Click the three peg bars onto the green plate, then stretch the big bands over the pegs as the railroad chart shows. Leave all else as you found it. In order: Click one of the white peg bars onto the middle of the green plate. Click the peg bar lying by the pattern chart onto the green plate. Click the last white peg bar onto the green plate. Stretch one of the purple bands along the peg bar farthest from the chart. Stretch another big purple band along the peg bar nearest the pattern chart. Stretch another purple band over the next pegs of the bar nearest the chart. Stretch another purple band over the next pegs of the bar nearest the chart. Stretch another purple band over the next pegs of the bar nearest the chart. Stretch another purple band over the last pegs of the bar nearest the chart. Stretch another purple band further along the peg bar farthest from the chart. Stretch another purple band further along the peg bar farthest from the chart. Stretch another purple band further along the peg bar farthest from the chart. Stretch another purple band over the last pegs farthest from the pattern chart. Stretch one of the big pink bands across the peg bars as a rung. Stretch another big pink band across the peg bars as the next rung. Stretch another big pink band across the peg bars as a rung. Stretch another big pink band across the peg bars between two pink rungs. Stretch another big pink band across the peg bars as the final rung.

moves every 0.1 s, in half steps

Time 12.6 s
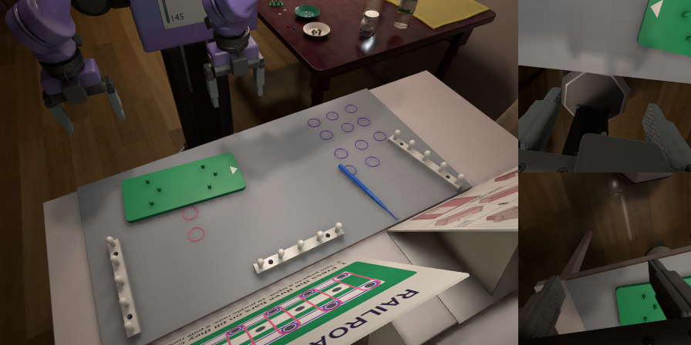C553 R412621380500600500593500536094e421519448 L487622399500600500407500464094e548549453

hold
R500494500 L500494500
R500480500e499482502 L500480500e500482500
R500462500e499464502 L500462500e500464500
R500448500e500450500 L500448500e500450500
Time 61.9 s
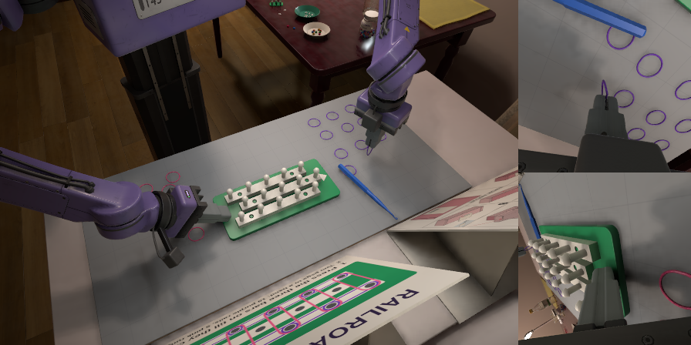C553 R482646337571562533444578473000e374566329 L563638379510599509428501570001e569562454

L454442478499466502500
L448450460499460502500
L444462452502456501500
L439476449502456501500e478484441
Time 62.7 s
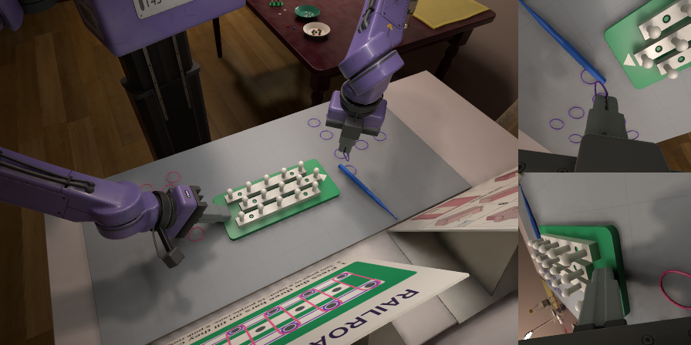C553 R482646337571562533444578473000e374566329 L543629365504599513404500528001e563555438

L442508452500462500500e467502446
L454508461500468500500
L468508473500478500500
hold
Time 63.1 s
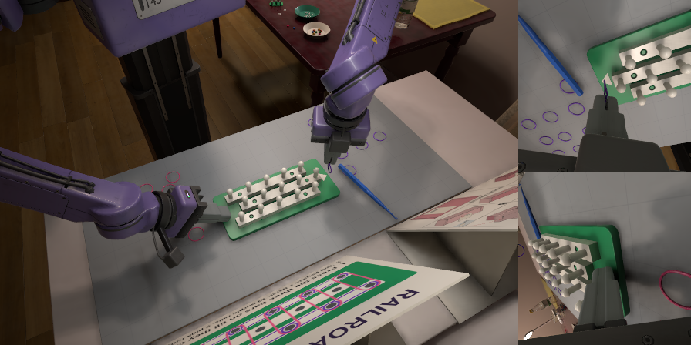C553 R482646337571562533444578473000e374566329 L535629359502599514401500510001e558555430

hold
hold
L503502497
hold
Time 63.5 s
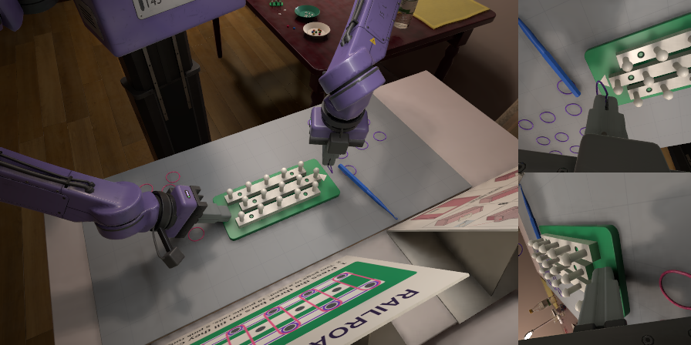C553 R482646337571562533444578473000e374566329 L534629359502599514400500510001e557555429

hold
hold
hold
hold
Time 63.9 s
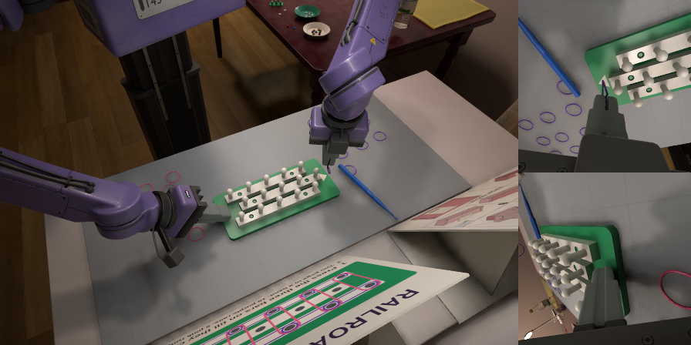C553 R482646337571562533444578473000e374566329 L534629359502599514400500510001e557555429

L502524499
L501544502500498500500
L487550511
L471536517e503518505
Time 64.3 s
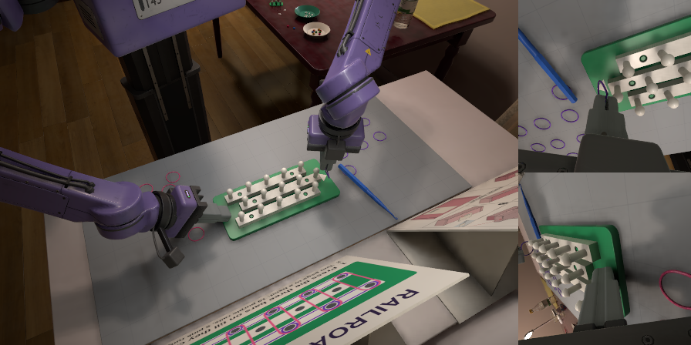C553 R482646337571562533444578473000e374566329 L533635360501599514400500509001e557557429

L456518519
L452508518
L454502519
L459502522
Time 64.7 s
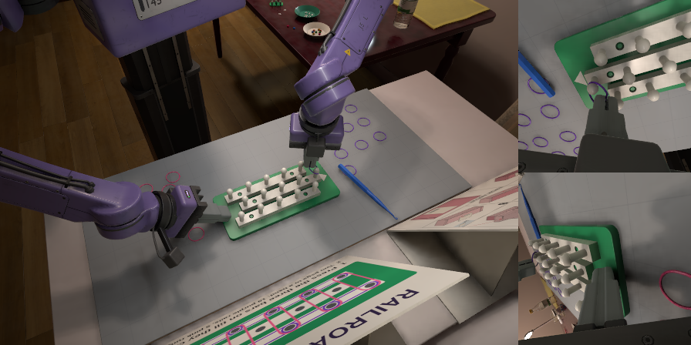C553 R482646337571562533444578473000e374566329 L525637364502599513400501509001e557557429

L458502526e503496505
Re507504498 L456500528e503498505
L463504521
L474510512501500502500
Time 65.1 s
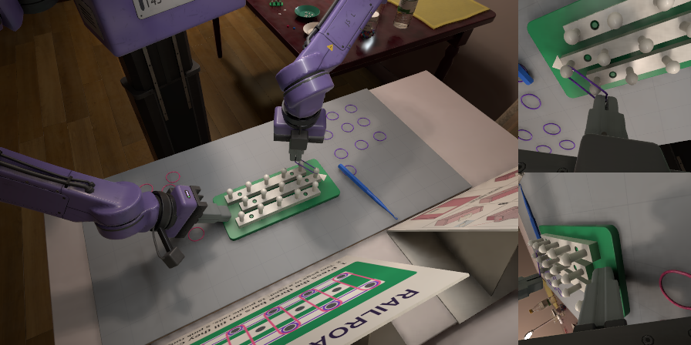C553 R482646337571562533444578473000e374566329 L518637368502599513400501509001e558557430

L485520500
L489530493
L496532499
L506528510
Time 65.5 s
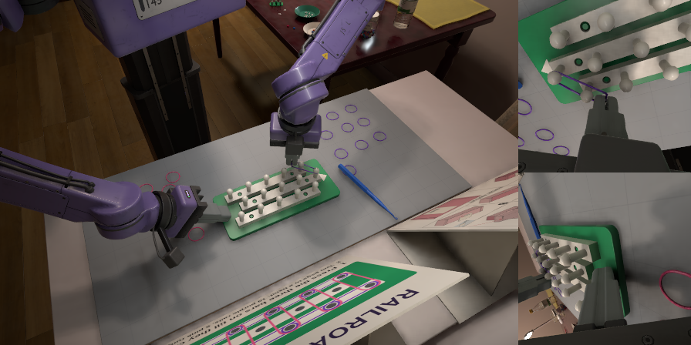C553 R482646337571562533443578474000e374566329 L517641368501599514400500509001e557558428

L513518520
L519510523
L525504515e515506522
L530502504
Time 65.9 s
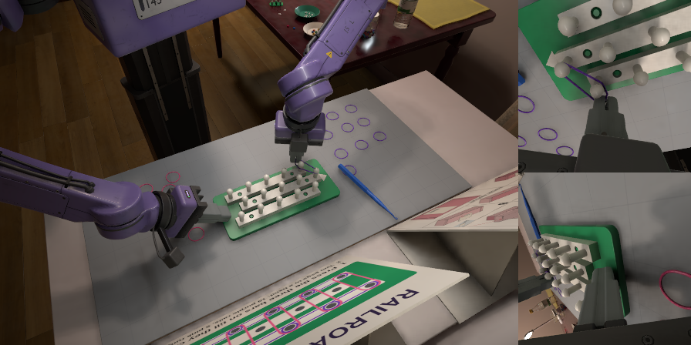C553 R482646337571562533444578474000e374566329 L520642371501599513400500509001e559559432

L526502496
hold
hold
hold
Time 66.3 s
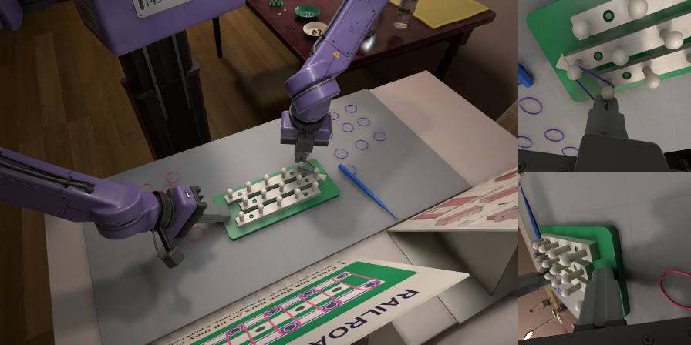C553 R482646337571562533444578474000e374566329 L522642371501599513400500509001e560560433

L504502499500500500508
hold
L504500499
L502484499
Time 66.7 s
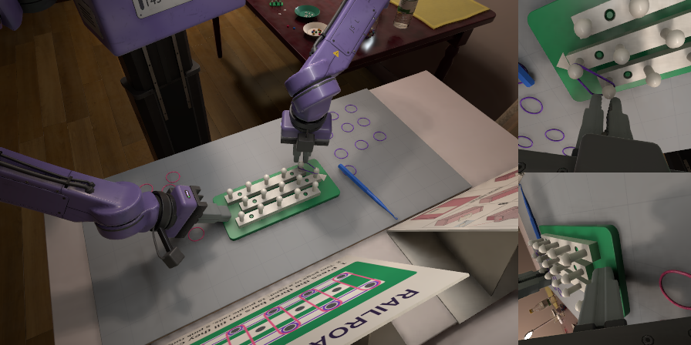C553 R482646337571562533444578473000e374566329 L522642371501599513400500509009e560559433

L504464499501498498500
L512442501497488497500
L524436504493476496500e521460530
L546458512489466495500e529474549
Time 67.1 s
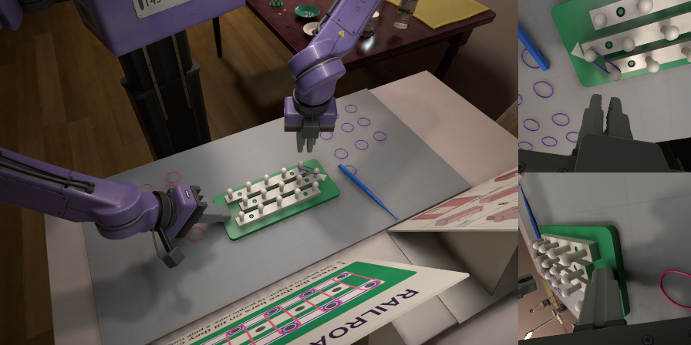C553 R482646337571562533444578474000e374566329 L525633372502599510400502501009e561554435

L565490519485458494500
L579518523483454494500
L583532524483454494500
L583536524483454495500e526514573
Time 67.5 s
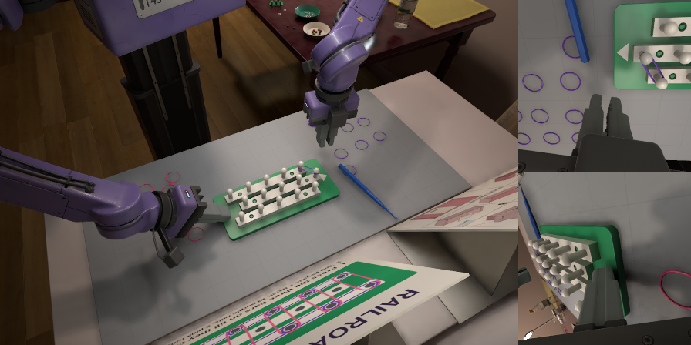C553 R482646337571562533443578473000e374566329 L537635376504600501403504475009e567553446

L581538523481454495500e524518574
L579542523480454497500e519522569
L574548519480454497500e513522559
L556554515486464498500e508526541
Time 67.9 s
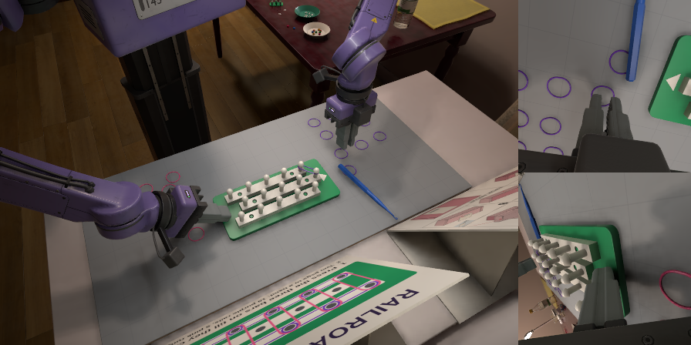C553 R482646337571562533443578473000e374566329 L550642380507599491414502449009e570556457

L537558510490476499500
L518550503494488500500
L508540500
L505524497
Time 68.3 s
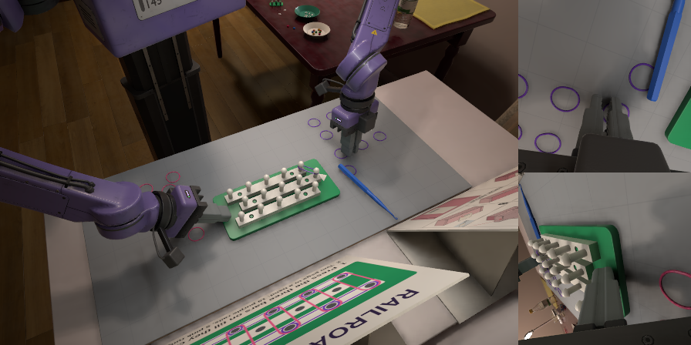C553 R482646337571562533443578473000e374566329 L553650381508599488418500443009e571560460

hold
hold
hold
L503504497502500501497
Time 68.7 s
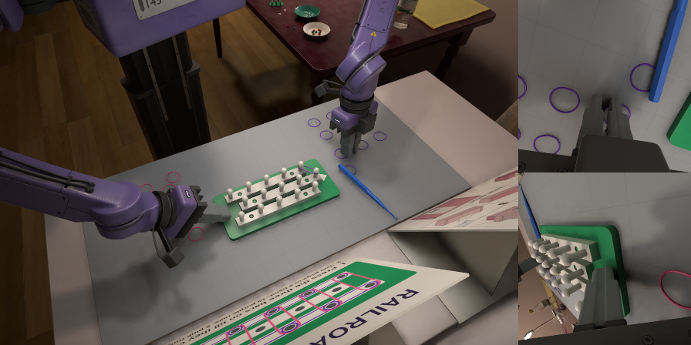C553 R482646337571562533444578473000e374566329 L553650381508599488418500443009e570560460

hold
hold
L501504496500500500497
hold
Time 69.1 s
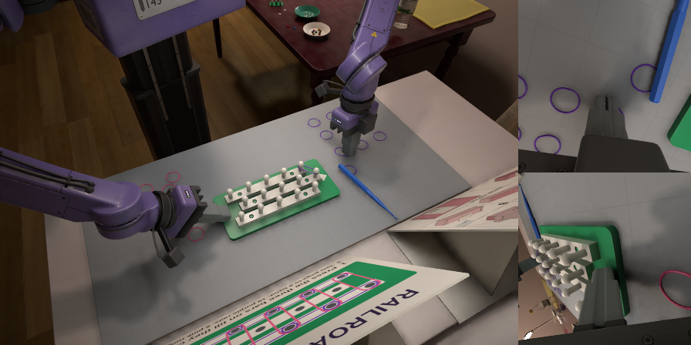C553 R482646337571562533444578473000e374566329 L553650381508599489418500443001e570560460

hold
L501504496500500500505
hold
L497496495
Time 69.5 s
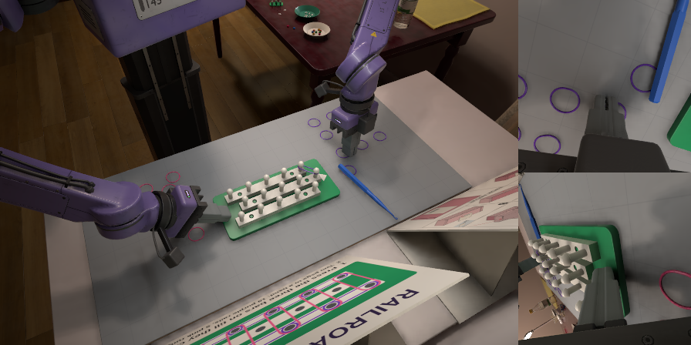C553 R482646337571562533444578473000e374566329 L553650381508599489418500443001e570560460

L494480492
L487466486
L478462482
L469458475
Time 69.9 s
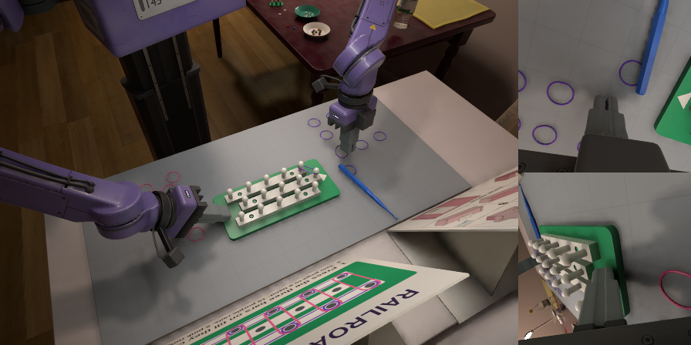C553 R482646337571562533444578473000e374566329 L550645379508599488418500443001e570558459

L461450469e496482476
L458436464500492500500
L458426462501476502500
L456430453502462501500
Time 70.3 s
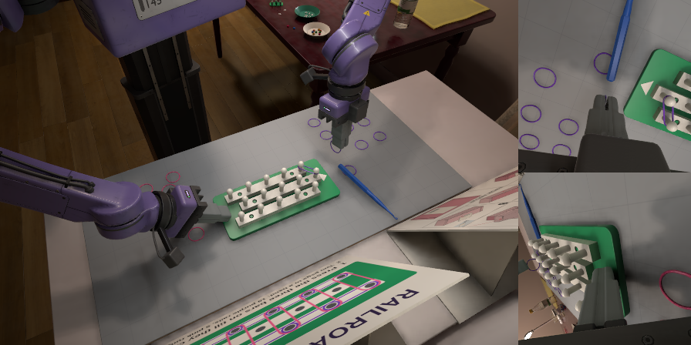C553 R482646337571562533444578473000e374566329 L543634374509599489423500437001e569553454

L446450445502454501500e475466429
L443476442500458500500e469482422
L450496448500466500500
L466506462500476500500
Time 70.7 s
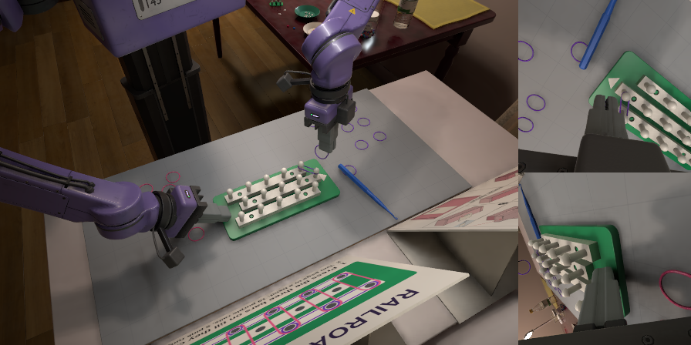C553 R482646337571562533444578473000e374566329 L534629365511599492439501420001e565549442

L483506479
hold
L501502496
hold
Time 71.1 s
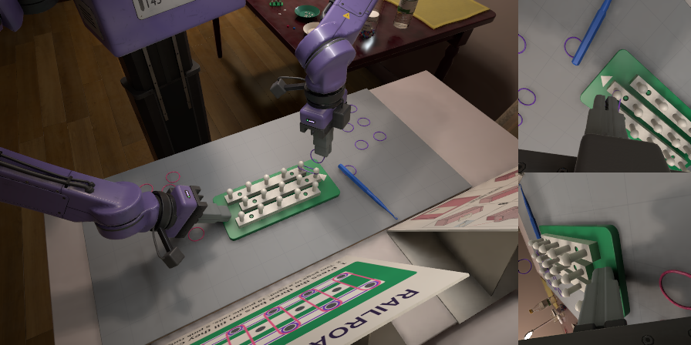C553 R482646337571562533444578473000e374566329 L532629364512599492443500418001e563548438

hold
hold
hold
hold
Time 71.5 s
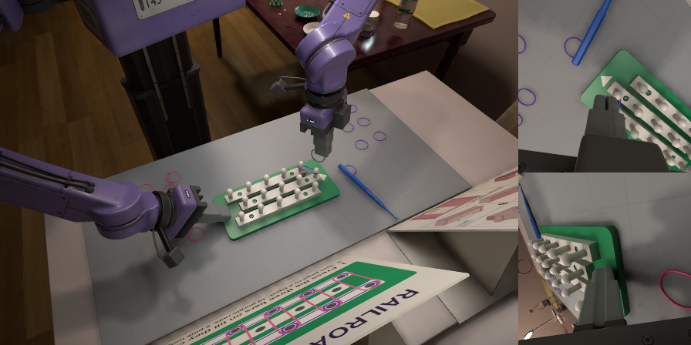C553 R482646337571562533444578473000e374566329 L532629364512599492443500418001e563548438

hold
hold
L501520496
L502536494499500502500
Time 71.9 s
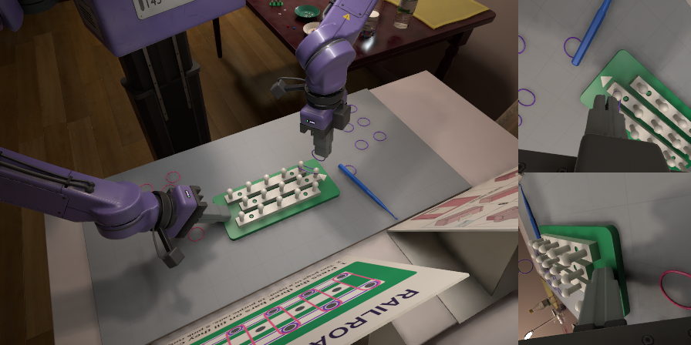C553 R482646337571562533444578473000e374566329 L532631364512599492443500418001e563549438

L499538481
L496526466e486524474
L490514458
L488510458
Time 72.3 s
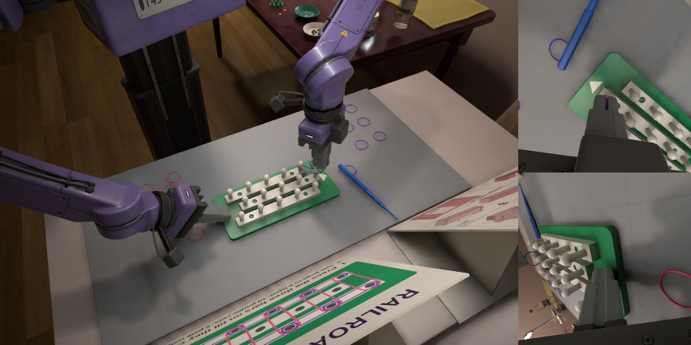C553 R482646337571562533444578473000e374566329 L531635359511599492443500418001e561552434

L488512458
L490514452
L491512438
L494508426
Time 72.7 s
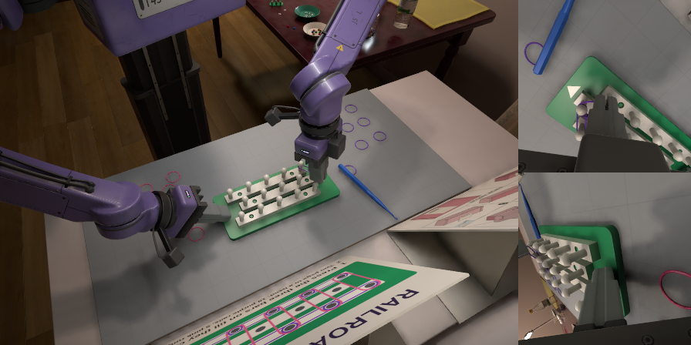C553 R482646337571562533443578473000e374566329 L529636351511599492443500418001e557554428

L496506437e464518457
L497510458e477516477
L493522480e488516491
L492530492e492520492
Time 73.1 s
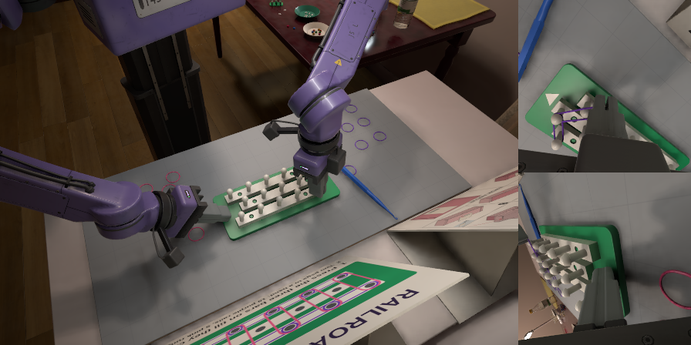C553 R482646337571562533443578473000e374566329 L528638344511599492442500418002e551557422

L502534494
L514526493
L527514492
L532508496
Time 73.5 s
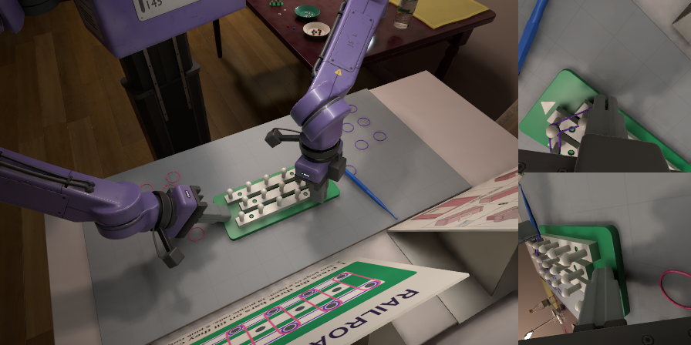C553 R482646337571562533443578473000e374566329 L530642344511599492442500418002e551560422

L530504506
L525504515498498499500
L517502515
hold
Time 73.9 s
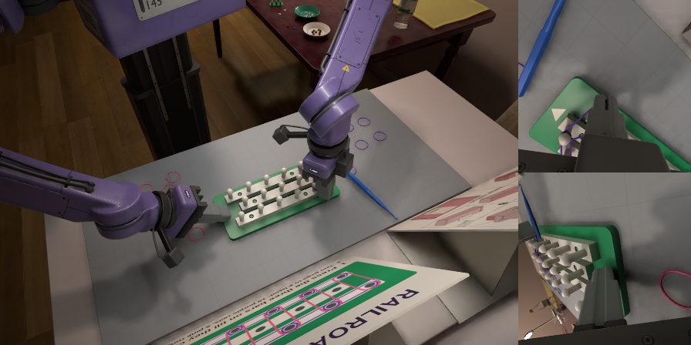C553 R482646337571562533444578473000e374566329 L533642346511599491443499418002e553559425

L508502502
hold
hold
L507504498500500500510
L505504497500500500508
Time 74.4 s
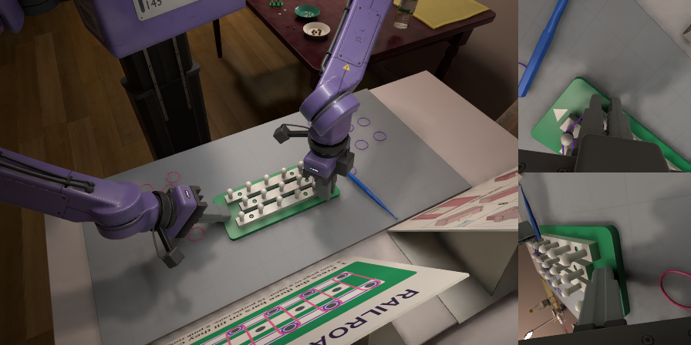C553 R482646337571562533444578473000e374566329 L534642346511599491443499418011e554559425

hold
hold
L502494499
L504478499
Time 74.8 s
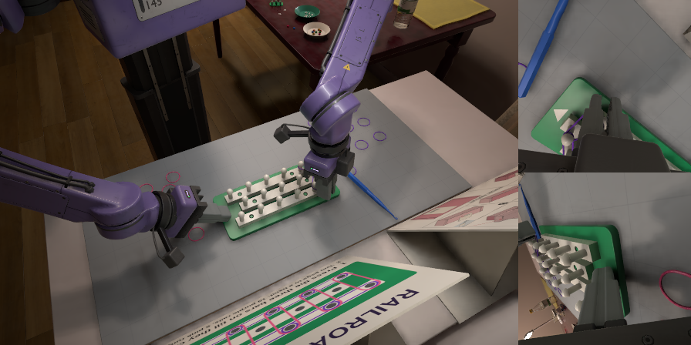C553 R482646337571562533444578474000e374566329 L534642347511599491443499418009e554559425

L505456503500504500500e510478509
L507434512502510501500e521468524
L513438538502518501500e532468545
L520466573502526501500e550478571
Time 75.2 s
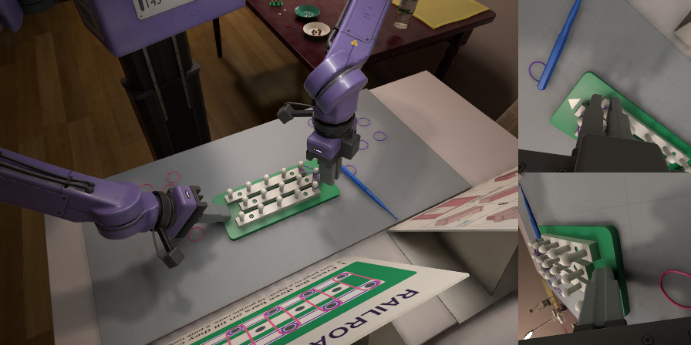C553 R482646337571562533444578474000e374566329 L535632350510599491438499422009e557554429

L529502603502532501500e560490596
L534524616502534501500e561504609
L532534622502534501500e551508613
L530536622502534501500e543514619
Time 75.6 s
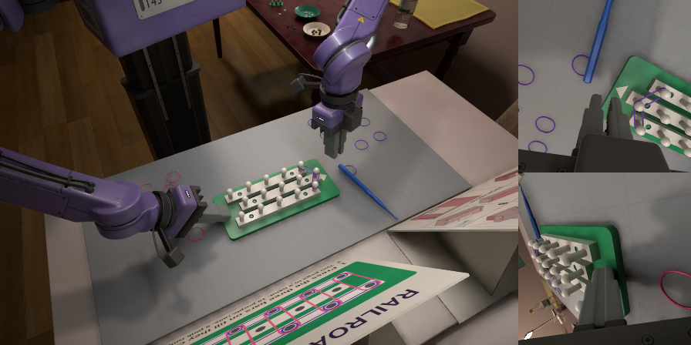C553 R482646337571562533443578474000e374566329 L540634370509599489424500435009e567553445

L531536620502534501500e535514621
L530536615502534501500e525516618
L527536602500530500500e514516605
L523542587500526500500e507516591
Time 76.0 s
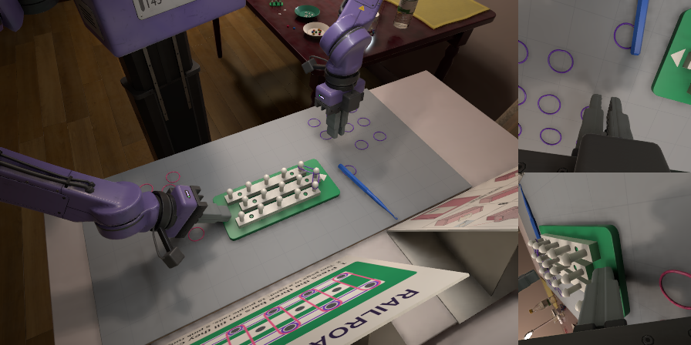C553 R482646337571562533443578473000e374566329 L544640389507599487413500451009e571556465

L517546562500520500500e502520565
L511550538502514501500
L506548518
L505540505
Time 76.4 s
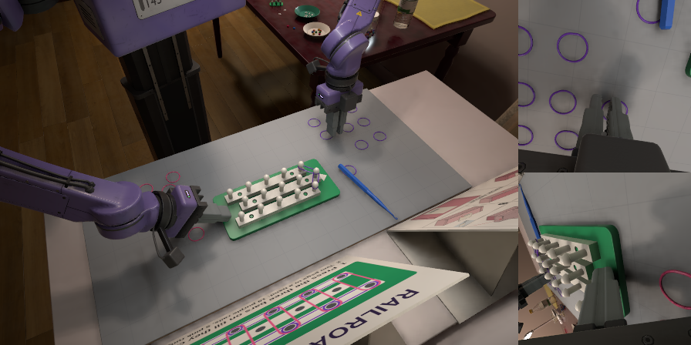C553 R482646337571562533443578473000e374566329 L546648396505599487409500458009e572559474

L502528501
hold
hold
hold
hold
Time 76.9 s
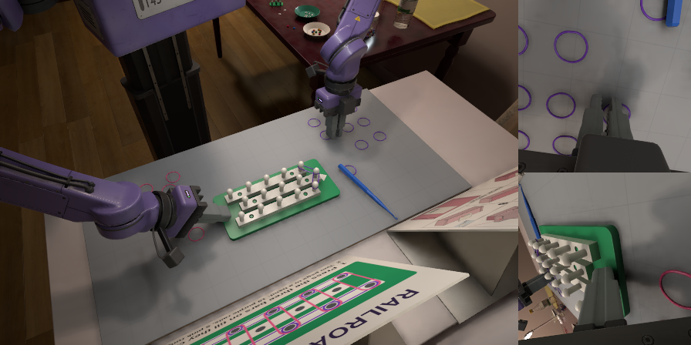C553 R482646337571562533444578473000e374566329 L546650396506599487409500458009e572560473

L503504497500500500497
hold
L501504496499500502497
hold
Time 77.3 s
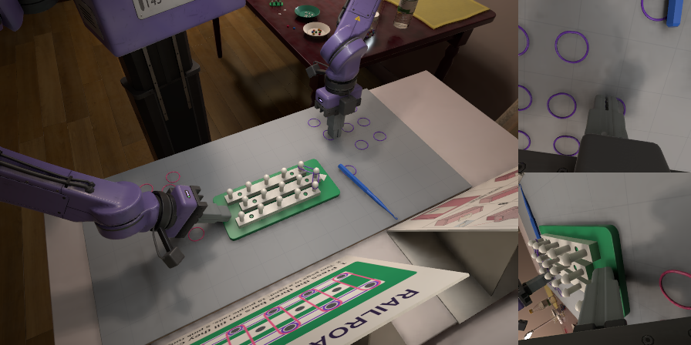C553 R482646337571562533444578473000e374566329 L546650396506599487409500458001e572560473

hold
hold
L499500496
L493484494500500500505
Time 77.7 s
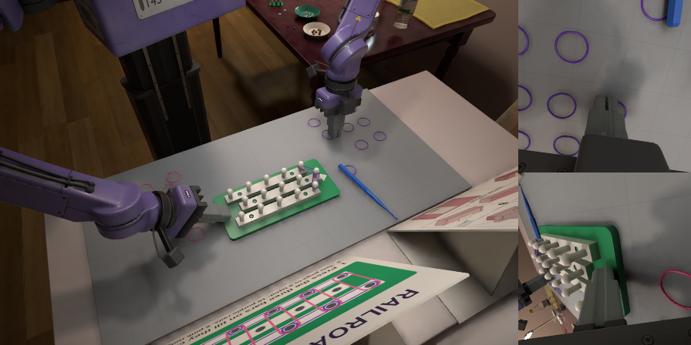C553 R482646337571562533444578473000e374566329 L546650396505599487409500458001e572560473

L488470491
L479462486
L470460482
L460454477
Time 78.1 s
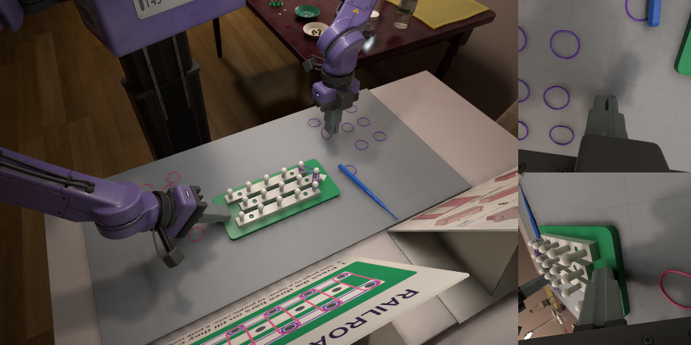C553 R482646337571562533444578473000e374566329 L543644395506599487409500458001e572557472

L455444468e498480460
L454434447e496476443
L456434422e490472421
L453442401e484474403
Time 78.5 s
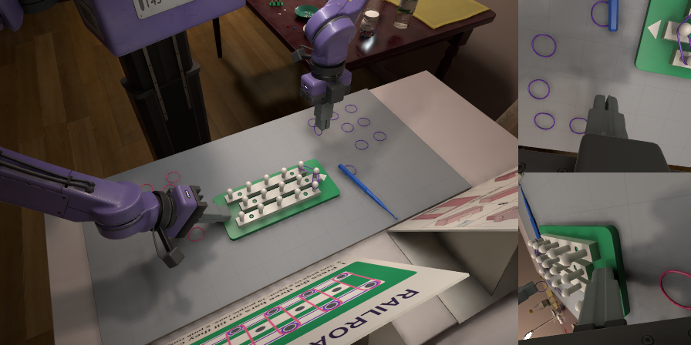C553 R482646337571562533444578473000e374566329 L535634387506599487409500458001e571553463

L453456387e471480383
L449474377e461494378
L446490374e451502378
L446504374e442510382
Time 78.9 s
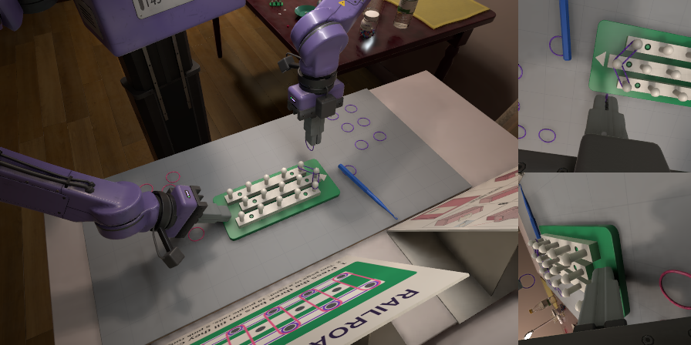C553 R482646337571562533444578473000e374566329 L526628368506599488409500458001e566551443

L447508377e438516391
L452510384e434516402
L458508400e438518420
L469508422e449516441
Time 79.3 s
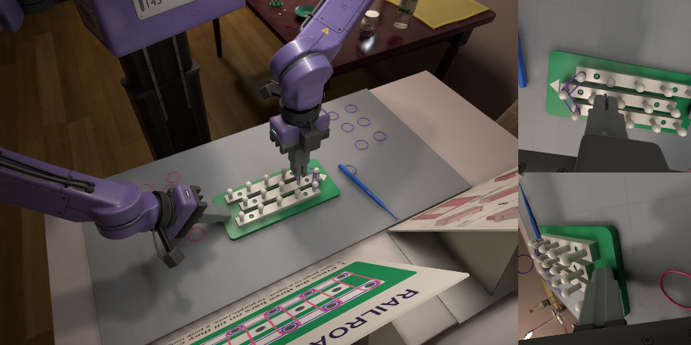C553 R482646337571562533444578473000e374566329 L518629349506599488409500458001e555553426

L481506445
L492506469
hold
L502504494
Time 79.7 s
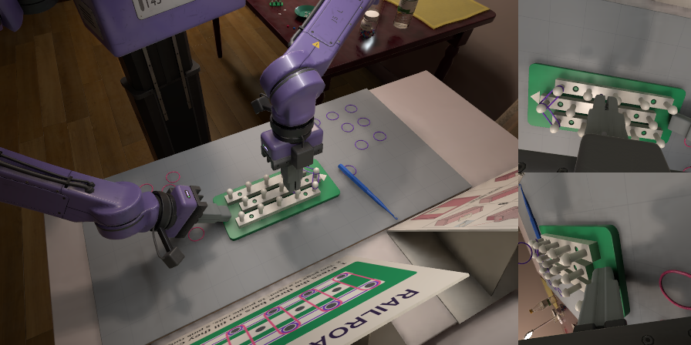C553 R482646337571562533444578473000e374566329 L515629342506599487409500458001e550555421

hold
hold
hold
hold
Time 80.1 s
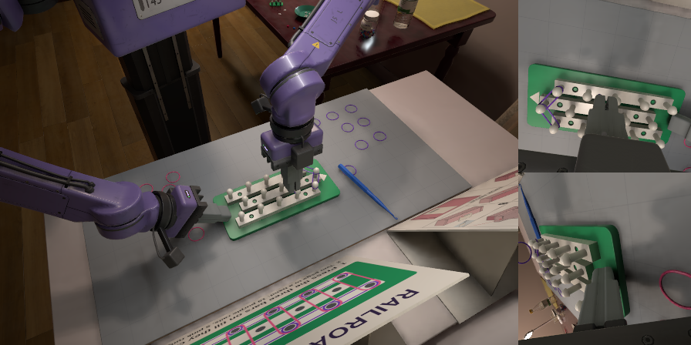C553 R482646337571562533444578473000e374566329 L515629342506599487409500458001e550555421

L502526499
L506546500502498501500
L521550506
L538534512e518520519
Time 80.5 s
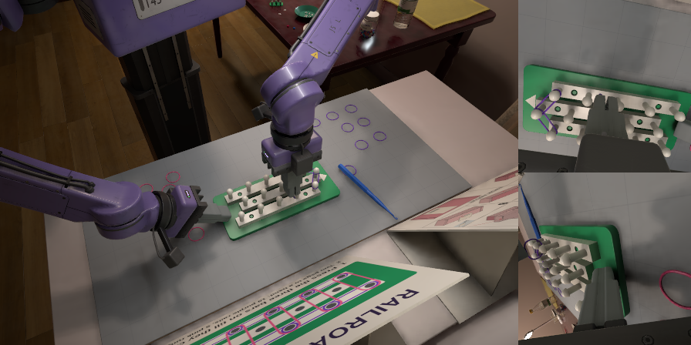C553 R482646337571562533444578474000e374566329 L515635342506599488410500457001e550557420

L551518519
L552510522
L554504522
L556502523
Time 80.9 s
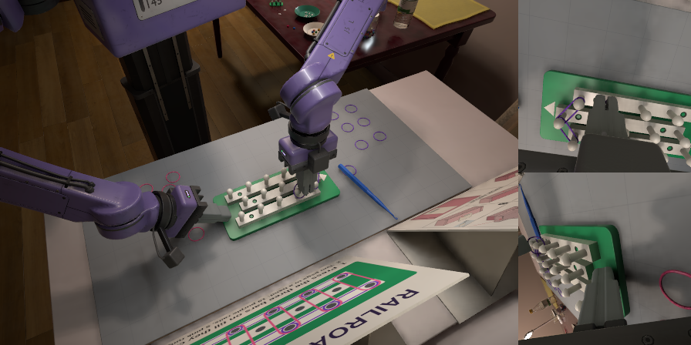C553 R482646337571562533444578473000e374566329 L524637346506599487410500457001e554558426

L557500525e530500537
L558500523e528502536
L545504518
L530512510
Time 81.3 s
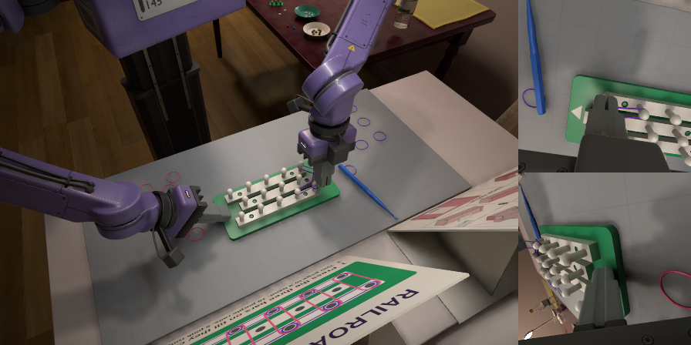C553 R482646337571562533444578474000e374566330 L532637350505599487410499457002e559558432

L514522508
L509532506
L508536500
L511532488
